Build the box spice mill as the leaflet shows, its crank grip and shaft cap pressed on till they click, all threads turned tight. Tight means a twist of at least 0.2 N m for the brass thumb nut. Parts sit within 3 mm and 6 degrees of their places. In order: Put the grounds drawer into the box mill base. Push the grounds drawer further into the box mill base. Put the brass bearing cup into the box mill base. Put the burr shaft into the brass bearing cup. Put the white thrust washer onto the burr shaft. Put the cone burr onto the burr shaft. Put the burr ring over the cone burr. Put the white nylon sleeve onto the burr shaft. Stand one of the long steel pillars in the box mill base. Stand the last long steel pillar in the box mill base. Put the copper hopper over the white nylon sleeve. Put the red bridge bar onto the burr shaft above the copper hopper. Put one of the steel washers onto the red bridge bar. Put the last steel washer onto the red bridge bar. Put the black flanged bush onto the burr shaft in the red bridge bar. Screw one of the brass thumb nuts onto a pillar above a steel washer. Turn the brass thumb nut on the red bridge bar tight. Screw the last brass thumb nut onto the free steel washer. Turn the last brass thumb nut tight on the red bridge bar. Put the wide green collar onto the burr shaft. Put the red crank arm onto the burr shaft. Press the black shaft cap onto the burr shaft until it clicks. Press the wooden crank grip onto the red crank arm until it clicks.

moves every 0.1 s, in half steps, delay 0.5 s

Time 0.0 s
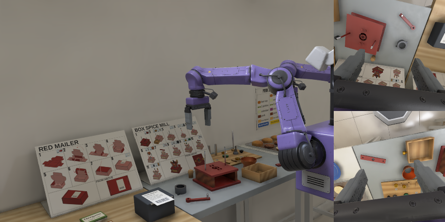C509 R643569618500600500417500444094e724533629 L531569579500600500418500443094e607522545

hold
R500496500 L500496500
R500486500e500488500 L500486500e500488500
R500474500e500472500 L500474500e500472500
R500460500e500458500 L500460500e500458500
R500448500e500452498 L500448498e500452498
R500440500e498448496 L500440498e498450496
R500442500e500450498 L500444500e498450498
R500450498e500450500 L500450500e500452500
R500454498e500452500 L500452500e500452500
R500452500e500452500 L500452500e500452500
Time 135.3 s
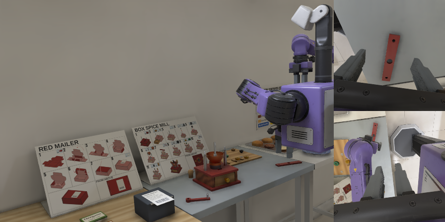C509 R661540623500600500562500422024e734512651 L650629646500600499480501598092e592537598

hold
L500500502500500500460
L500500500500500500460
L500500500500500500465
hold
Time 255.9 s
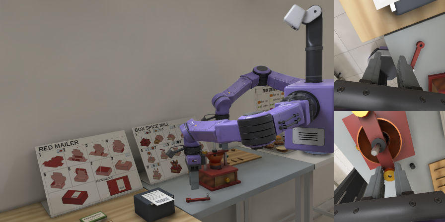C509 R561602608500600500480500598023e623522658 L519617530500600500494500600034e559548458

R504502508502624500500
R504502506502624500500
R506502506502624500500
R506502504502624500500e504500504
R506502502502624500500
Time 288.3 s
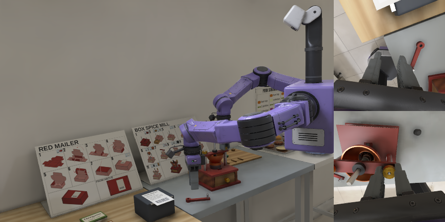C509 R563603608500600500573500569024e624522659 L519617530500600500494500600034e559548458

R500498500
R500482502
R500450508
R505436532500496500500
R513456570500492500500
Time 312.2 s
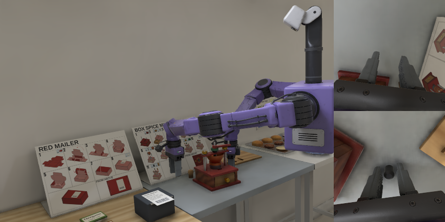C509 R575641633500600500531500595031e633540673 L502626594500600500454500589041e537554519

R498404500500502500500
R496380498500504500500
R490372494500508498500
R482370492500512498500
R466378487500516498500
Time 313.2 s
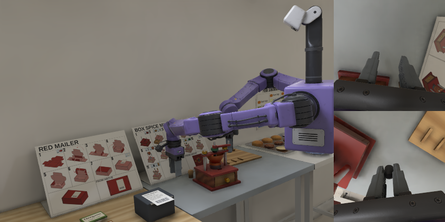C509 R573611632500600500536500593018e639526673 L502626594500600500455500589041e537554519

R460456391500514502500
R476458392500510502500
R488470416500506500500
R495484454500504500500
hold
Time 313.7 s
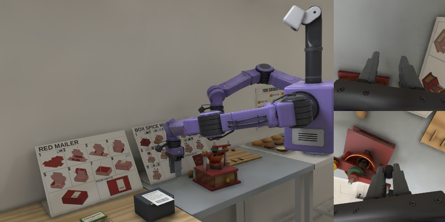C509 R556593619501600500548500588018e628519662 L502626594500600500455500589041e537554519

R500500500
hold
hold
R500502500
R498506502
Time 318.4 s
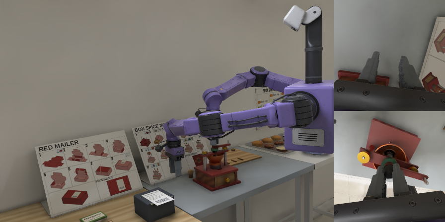C509 R550596601500600500554500584018e617522648 L502626594500600500455500589041e537554519

R500464498
R502436506
R511424532
R519434560 L504496506
R526462590 L516480528
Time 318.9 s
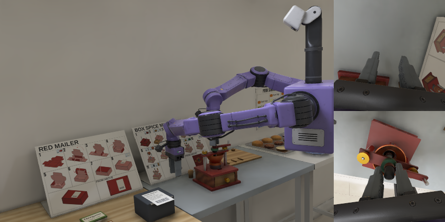C509 R550596602500600500554500584027e617522649 L502626594500600500455500589041e537554519

R530492609 L533466553
R532512619 L549464577
R532518619 L560474593e515492570
R532518617 L566486601e521500584
R532522617 L564502595e527508584
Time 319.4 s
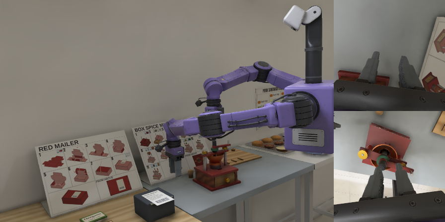C509 R552582608499600500554500584027e622516652 L503626594500600500454500589041e537554519

R532528615 L551528579e529516575
R530538607 L537544557e527524556
R524554590 L521538532
R517558566
R509544534
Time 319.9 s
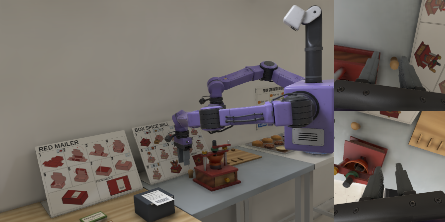C509 R559585635499600500554501584027e635516666 L515620613500600500455500589041e539552532

hold
L500500498
hold
hold
L500518498
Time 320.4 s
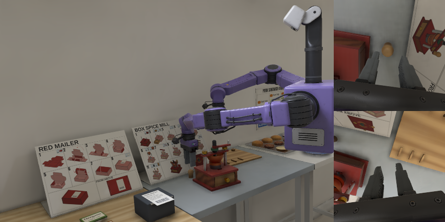C509 R565596657500600500554500584027e645521675 L522626623500600500454500589041e545555544

L502536494
L502552494
L502552496
L500544498
L500534500
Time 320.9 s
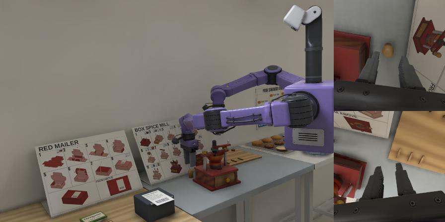C509 R565597657500600500554500584027e645522675 L521626623500600500455500589041e544555544

L500518500
L500508500
hold
hold
hold
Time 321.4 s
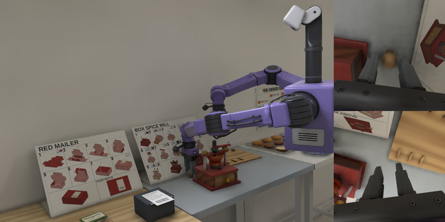C509 R565597657500600500554500584027e645522675 L522637622500600500455500589041e546560545

L500500500498500500460
hold
hold
hold
L502482500e496496494
L502448500e490480484
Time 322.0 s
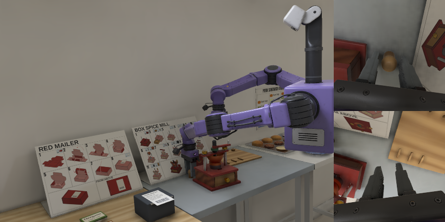C509 R565597657500600500554500584027e645522675 L522639622500600500455500589041e546561545

L504414500502502500500e482464478
L508394498500508500500
L524392494500514500500
L540392491498520500500
L556400487498524498500e485452470
L570408485498526498500
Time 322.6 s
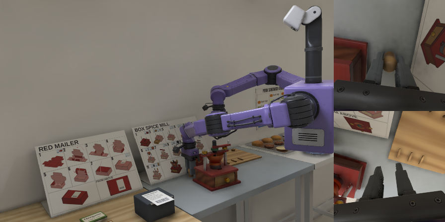C509 R565597657500600500554500584027e645522675 L522635622500600499455500589027e546560545

L582420481498528498500
L590428478500528498500
L596434478498530498500e498460482
L600438478498530498500e500466486
L602442478498528500500e502468490
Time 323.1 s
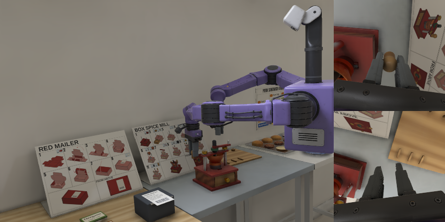C509 R565597657500600500554500584027e645522675 L528611621499600500465500594027e541547538

L602444478500526498500
L600454478498522498500
L592472478498518498500
L570488483498512498500
L538498491
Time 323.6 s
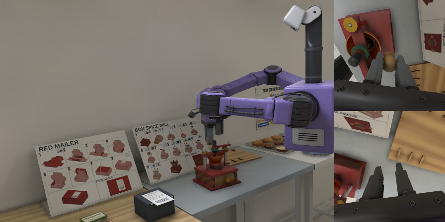C509 R565597657500600500554500584027e645522675 L548594616500600500487500599027e540538533

R500500500
hold
hold
hold
L500502500e498508500
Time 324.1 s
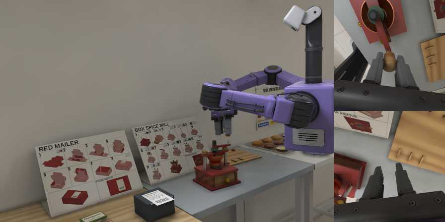C509 R565597657500600500554500584027e645522675 L570585611500600500504500600027e541530532

L496504500e496514498
L494508500e496514498
L492510500e498506498
L492512498e498504496
L492510498502500502500e498506496
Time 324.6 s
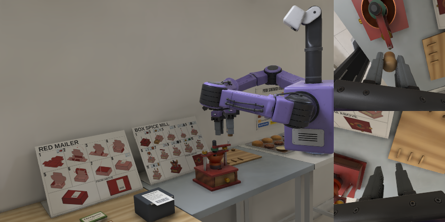C509 R565597657500600500554500584027e645522675 L571586611501600500504500600027e541530533

L494510500
L494510500
L496510500
L496510500
L498510500
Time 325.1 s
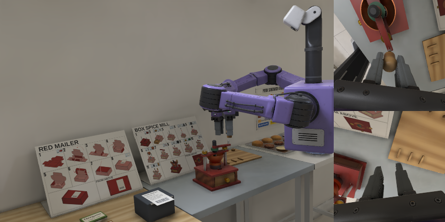C509 R565597657500600500554500584027e645522675 L570587611501600500504500600027e541532532

L500508500
L502506498
L502506500
L500506500
L500508500
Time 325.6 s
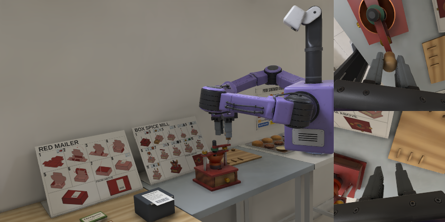C509 R565597657500600500554500584027e645522675 L568590611500600500505500600027e540534532

L500508500
L500510500
L500510500
L500512500
hold
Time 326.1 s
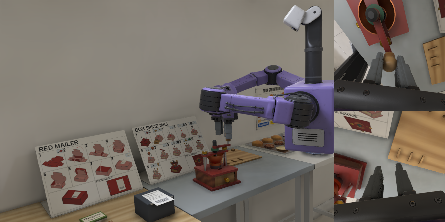C509 R565597657500600500554500584027e645522675 L568591611500600500505500600027e540534532

L500504498
hold
hold
L500500500
hold
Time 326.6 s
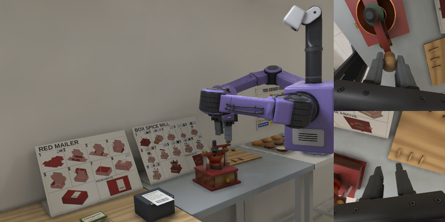C509 R565597657500600500554500584027e645522675 L568594611500600500504500600027e540536532

L500502500
L500504500
L500506500
L500506500
L500508500
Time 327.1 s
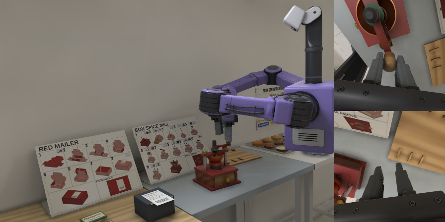C509 R565597657500600500554500584027e645522675 L568594611500600500505500600027e540536532

L500510500
L500512500
L500514500
L500516500
L498518500
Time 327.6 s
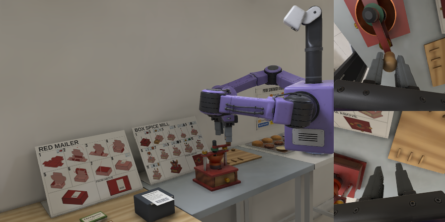C509 R565597657500600500554500584027e645522675 L568595611500600500505500600027e540536532

L498520500
hold
hold
L496514500
L498512500e498514500
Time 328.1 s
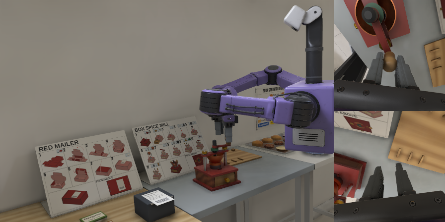C509 R566597657500600500554500584027e645522675 L569595611499600501505500600027e540536532

L498508500498502498500
L498506500
L498502500
L498500500
hold
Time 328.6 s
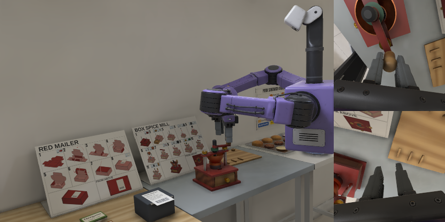C509 R566597657500600500554500584027e645522675 L569596611499600501504499600027e540536532

L498500500
hold
hold
L500500500502500500523
hold
